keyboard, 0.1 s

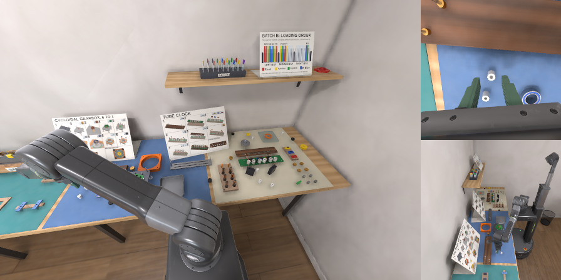R -684 678 406, 0 100 0, 95 0 31, 36. Base. Head -9 41. Camera 723, 0 66 75, 100 0 0

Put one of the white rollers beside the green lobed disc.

> d1 f6
